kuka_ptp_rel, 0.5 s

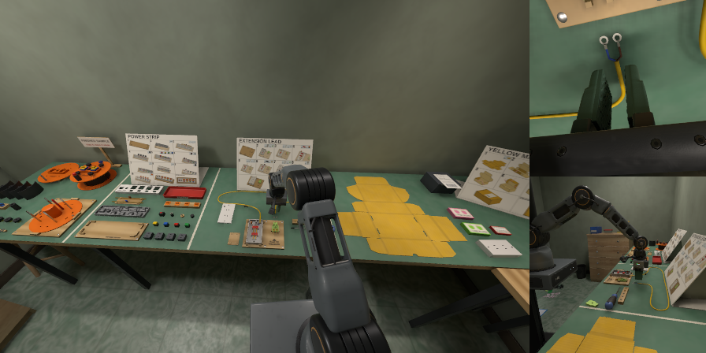R joints -8 51 83 0 46 15, 589 74 44, -1 0 -100, 13 99 0, 17. Torso joints 508. Base. Camera 25 162 745, 75 -4 -66, -6 -100 0

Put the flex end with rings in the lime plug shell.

PTP_REL {A1 0.40, A2 2.81, A3 -4.18, A4 0.01, A5 1.40, A6 -0.65}
